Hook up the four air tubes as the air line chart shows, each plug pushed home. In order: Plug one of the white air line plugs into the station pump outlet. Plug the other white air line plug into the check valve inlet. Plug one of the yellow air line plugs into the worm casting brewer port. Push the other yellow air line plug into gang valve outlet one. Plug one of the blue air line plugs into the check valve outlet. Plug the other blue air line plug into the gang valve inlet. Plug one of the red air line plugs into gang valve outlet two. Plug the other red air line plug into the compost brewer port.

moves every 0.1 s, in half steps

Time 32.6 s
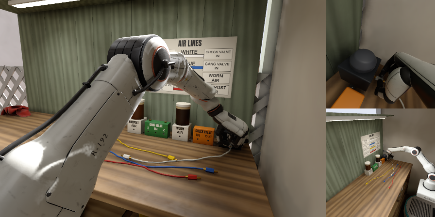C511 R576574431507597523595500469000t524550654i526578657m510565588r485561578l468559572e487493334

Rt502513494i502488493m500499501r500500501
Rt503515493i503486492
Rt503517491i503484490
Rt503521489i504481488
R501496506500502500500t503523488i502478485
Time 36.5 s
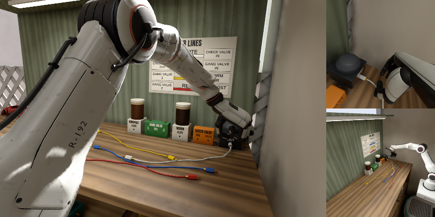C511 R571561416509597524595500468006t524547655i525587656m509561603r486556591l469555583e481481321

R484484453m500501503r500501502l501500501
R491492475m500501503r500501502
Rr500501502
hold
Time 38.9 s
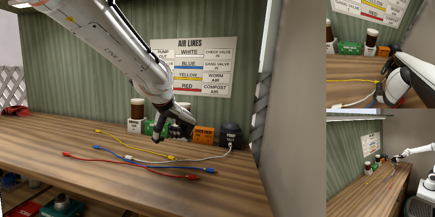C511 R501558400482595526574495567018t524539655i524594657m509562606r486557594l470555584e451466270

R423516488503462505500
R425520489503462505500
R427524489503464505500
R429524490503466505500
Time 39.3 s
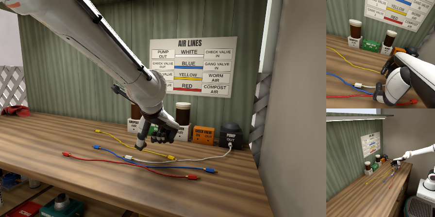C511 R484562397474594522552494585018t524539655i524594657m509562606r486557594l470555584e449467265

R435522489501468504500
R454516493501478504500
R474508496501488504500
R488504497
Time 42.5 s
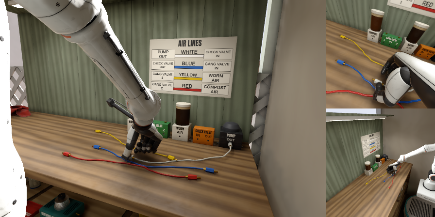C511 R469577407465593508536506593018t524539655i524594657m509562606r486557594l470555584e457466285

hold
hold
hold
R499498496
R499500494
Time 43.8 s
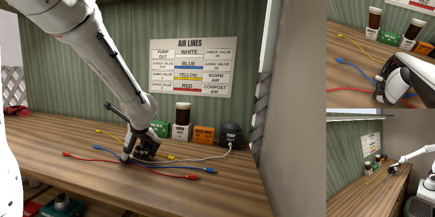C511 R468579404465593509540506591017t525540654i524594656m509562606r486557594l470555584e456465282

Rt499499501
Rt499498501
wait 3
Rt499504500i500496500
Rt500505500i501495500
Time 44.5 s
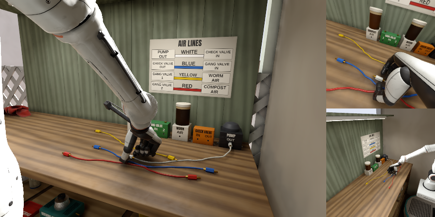C511 R468579404465593509539506592018t524539654i524594657m509562606r486557594l470555584e456465282

Ri501495500
Ri501495500
Rt500502500i500495500
Ri500495500
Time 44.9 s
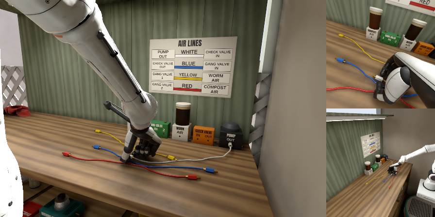C511 R468579404465593509539506592010t525543654i525587657m509562606r486557594l470555584e456465282

Rt499503500i500495500
Rt500504500i501495500
Ri501495500
Rt500504500i501495500
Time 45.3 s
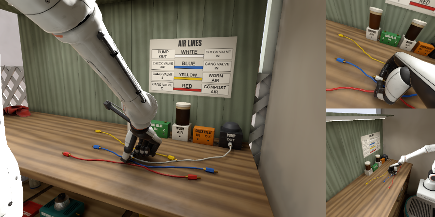C511 R468579404465593509539506592005t525546654i526582657m509562606r486557594l470555584e456465282

Rt499504500i500495500
Rt499504500i500495500
Rt500505500i500499500
Rt500507497i501493496m500500499r500500499
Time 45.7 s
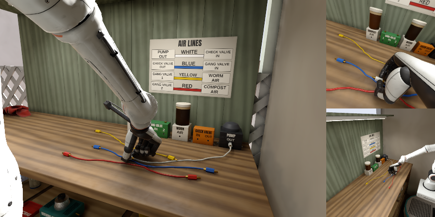C511 R468579404465593509539506592000t525548655i526578658m509562606r486557594l470555584e456465282

Rt501516493i503484491m500500496r500500496l500501497
Rt503523488i505477486m500499495l501500496
R498500500t503524487i505477485m500500495r500500496l501501496
Rt503525487i505477485m500500495r500500496l501501496
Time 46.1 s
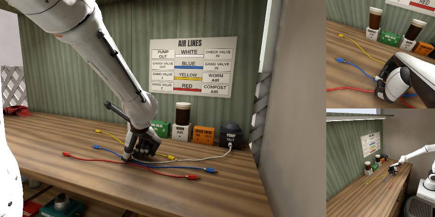C511 R468579404465593509539506592000t525549655i526577657m509561601r486557590l470556581e456465282

Rm500500495r500500496
Rm500500496r500501496l500501497
Rm500500496r500501496l500501497
Ri505476484m500500496r500501496l500501497
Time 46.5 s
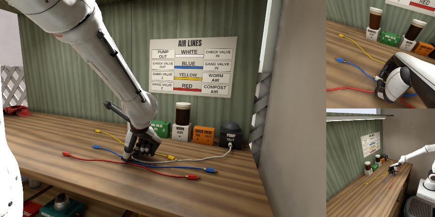C511 R468579404465593509539506592000t525550655i526577657m509562595r486558585l470558576e456465282

Rm500500496r499501496l500501497
Rm500501496l500501497
hold
Rm500502498r500502499l500501499
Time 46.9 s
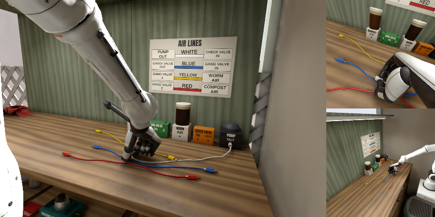C511 R468579404465593509539506592000t525549655i526577657m510563590r486558581l469559573e456465282

hold
hold
R500494498500502500500r499502499
R500484498500504500500
R502466499502510500500t503524487i505478485
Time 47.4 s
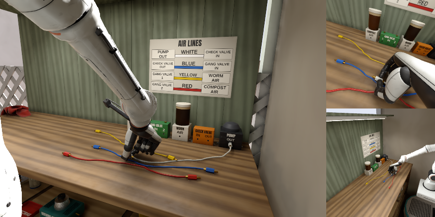C511 R468576404465593510542506591000t525549656i526577657m510564589r485561580l469560572e456465281

R507452497500520500500t502520490i504481489m500500499r500501499l500500499
R519448496500528498500t501518491i503483490
R534450496501532496500t502521489i504480488
R544458496500536498500t502523488i504478486l501500500
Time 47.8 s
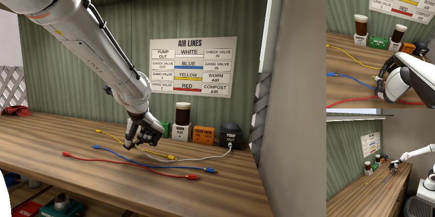C511 R474566404469593518561505579000t525549656i528576658m510564588r486562579l468560572e453466272

R552470496499536498500t503525486i503476484m500500501
R559478495497536495500
R561482494497538495500
R561488494499538496500
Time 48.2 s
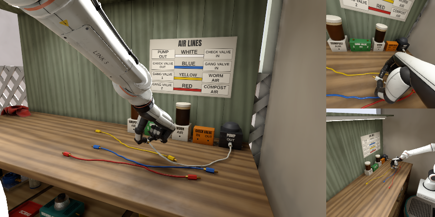C511 R487561403476594525581504559000t524549656i527576658m510564589r486562579l469560572e452466270

R563494496499538496500
R564496500497538495500
R563498502497538495500
R562500506497538497500
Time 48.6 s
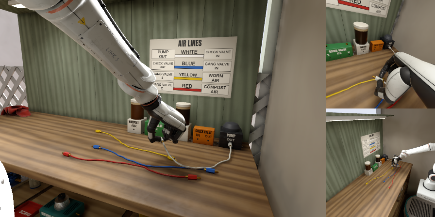C511 R501560404486594530594504534000t524549656i527576658m510564589r486562579l469560572e454465275

R561504510497538497500
R560508516497538495500
R559510520497538495500
R556512523497538497500
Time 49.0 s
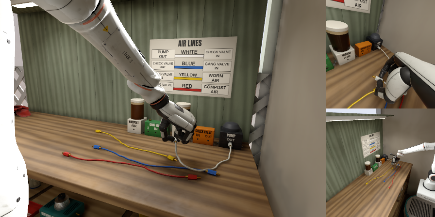C511 R514562408496595531600503506000t524549656i527576658m510564589r486562579l469560572e457466286

R555516527497538497500
R552518531495538497500
R550520534497538497500
R547522536497536497500
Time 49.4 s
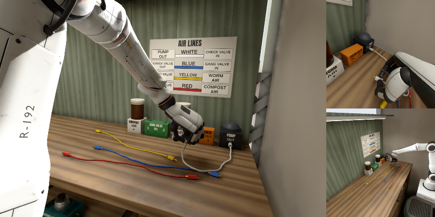C511 R526565415505596528597502477000t524549656i527576658m510564589r486562579l469560572e462469304

R545522537497530497500
R534516529499518498500
R521510515
R509502504
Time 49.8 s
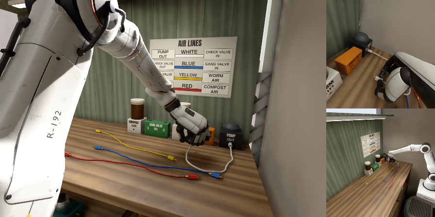C511 R533569420509596526594501466000t524549656i527576658m510564589r486562579l469560572e466475317

Rt504524487i504478485
Rt504520490i504482488m500501498r500500499
Rt503516492i502485491m500501497r500501498l500501499
Rt503513494i503488493m500500498
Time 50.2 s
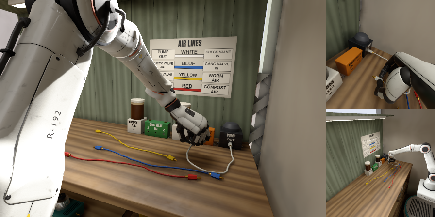C511 R533569420509596526594500466000t525549656i526576658m510565587r486562578l469560571e466475317

Rm500499500r499500500
Rm500499502l501499501
hold
R502500500
R507504514
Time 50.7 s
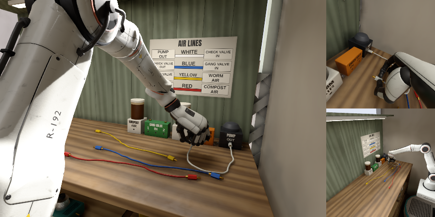C511 R533569420509596526594500467000t526549656i528576658m510564588r485562579l468560571e466475317

R514512530498500501500
R522518546494500501500
R527522560494500501500t502516493i501486491l501500501
R525518559495500503500t502518491i501483489
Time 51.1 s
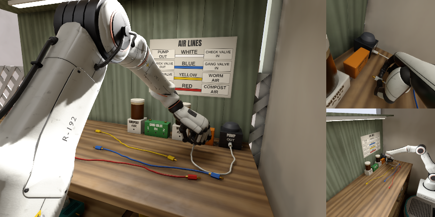C511 R537573430508597522594500466000t526549656i529576658m510564588r485562579l468560572e470482328

R521510550498500501500t503520489i501481487
R515502534498500500500t503522488i501479486
R508498520t504525486i503477484
R502496509t504526486
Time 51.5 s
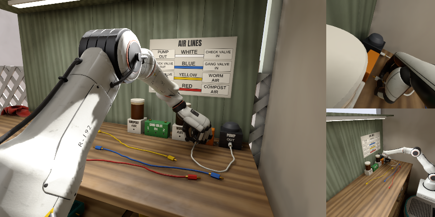C511 R540574438507598519594500466000t525549656i526576658m510564588r485562579l469560572e473490337

Rt504525486i505478485
Rt503520489i504482488m500501499l500500499
R500498498t503516492i503486491m500501498r500501498l500501498
Rt502513494i502488493m500501499l500500499
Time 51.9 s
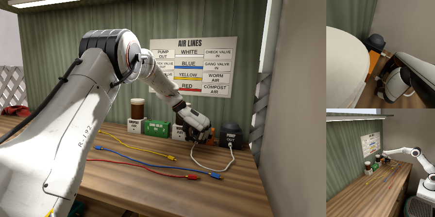C511 R540574439507598520594500466000t525549656i526576658m510565587r485562578l468560570e473490337

Rr500500499l501500500
Rm500499501r500500501l501499501
R501498502
R501498506
R502498509
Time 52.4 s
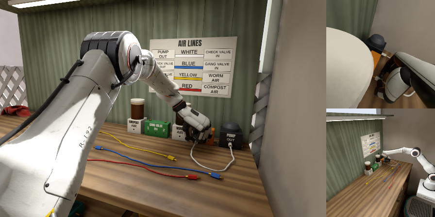C511 R540574440507598520594500466000t525549656i526576658m510564588r485562579l468560571e473490337

R502498509
R503498507
R503498505
R503498503
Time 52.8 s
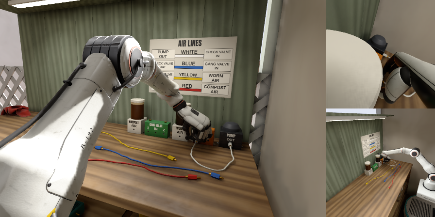C511 R541574442507598520594500466000t525549656i526576658m510564588r485562579l468560571e474492339

Rt503516492i503486491m500500501r500499500l501500501
Rt503518491i503484490
Rt503520489i504482488
Rt503522488i503479486
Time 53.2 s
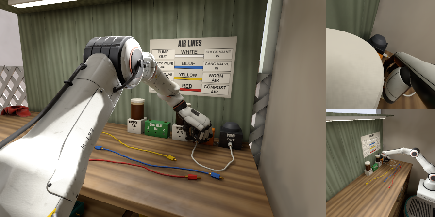C511 R541575442507598520594500466000t525550656i529576658m510564589r486561579l468559572e474492339

Rt504524487i502477484
Rt505526486i504476483
R501498502
R503498505498504501500i505477484
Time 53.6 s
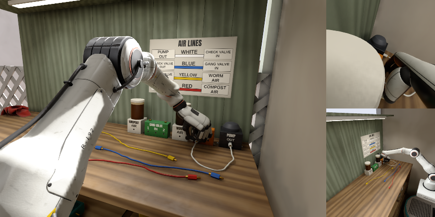C511 R541574442507598520594500466000t525550656i526576658m510564589r486561579l468559572e474492339

R503498507498506501500
R504500509
R504500507500504500500
R504498507
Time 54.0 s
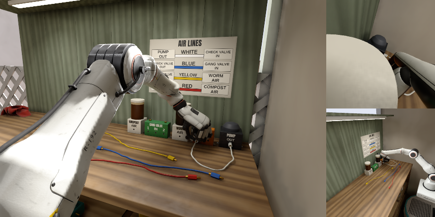C511 R541574444507598518593500463000t524550656i526577658m510564589r486561579l468559572e474495342

R504498509
R506498510
R506498510
R506498510t504525486
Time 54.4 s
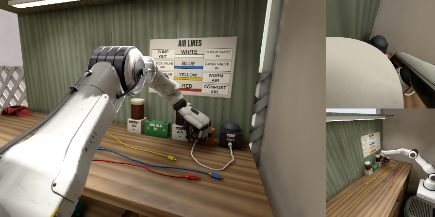C511 R542574445507598519593500463000t523550656i526577658m510564589r486561579l468559572e474496343

R504500507
hold
hold
R502498500500498500500
R501498496500496500500
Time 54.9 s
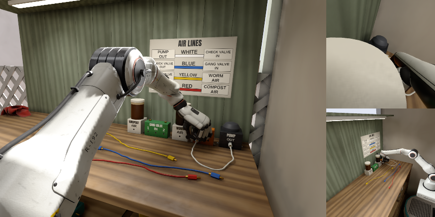C511 R542574445507598519593500463000t523550656i526577658m510564589r486561579l468559572e475497343

R501498494500496500500
R499500494500496500500
R499500494t504521488i505480486m500500499r500501499
Rt503521489i504480487
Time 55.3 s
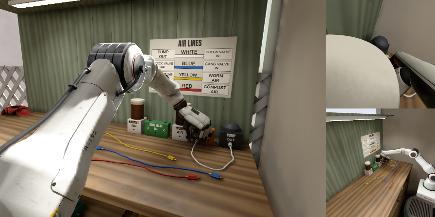C511 R542574445507598519594500466000t524550656i526576658m510564589r486561579l468559572e474495342

Rt503523487i505478485
Rt503525486i505476484m500500501
Rt502519490i503482488m500500501
Rt501507497i501493496m499500500
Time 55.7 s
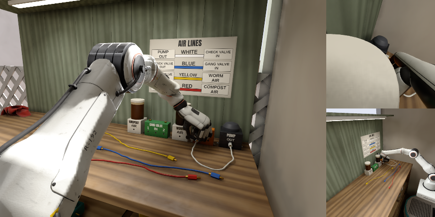C511 R542574444507598519594500466000t525550656i527576658m510564589r486562579l468559572e474495342

Rt500499500i500501500m500500499
Rt499498500
Rt500498500i500502500
Rt500498500i500503500
Rt500495500i499508500m500499503r500499502l500499502
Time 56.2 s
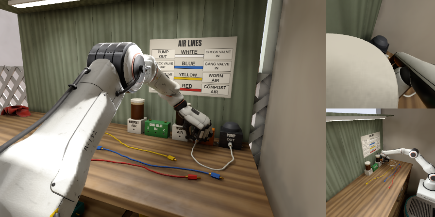C511 R542574444507598519594500466003t525547656i527579658m510564588r486562579l468559572e474495341

Rt499493499i498510499m500499508r500495505
Rt500495499i499507499m499500510r500497508l501497507
Rt500500499i499502499m499500509r500499505l501499504
Rt501504500m499500508r500502507l502498508
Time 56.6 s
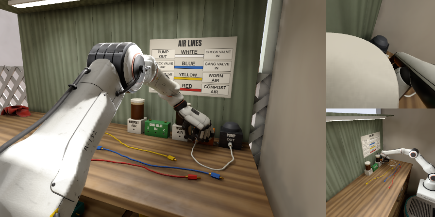C511 R542574444507598519594500466013t524541655i525588657m509563598r486558586l469557578e474495341

Rt500505500m500498506r500501505l501499506
R500496498m500499505r500500503
R500492498m500500503r500499502l500500502
R499484496r500499502l501500501
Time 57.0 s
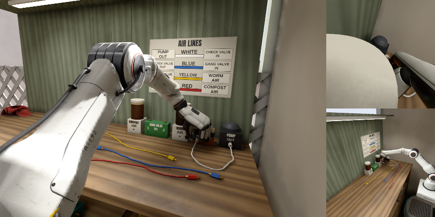C511 R542574444507598519594500466007t524546655i525588657m509561604r486559591l469556583e474495341

R496474489
R494466482r500499502
R487458466
R481456448
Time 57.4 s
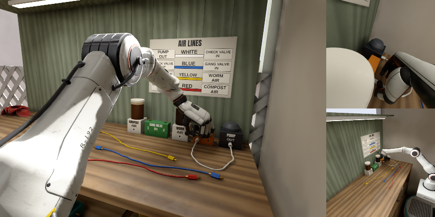C511 R540567440507598519594500466007t524546655i525588657m509562605r486558593l470556584e473490337

R477462433
R476474429
R480480438
R484484455
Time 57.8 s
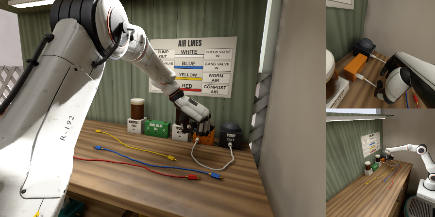C511 R535561426507598520594500466007t524546655i525588657m509562605r486557594l470556584e468479323

R491494475
hold
hold
hold
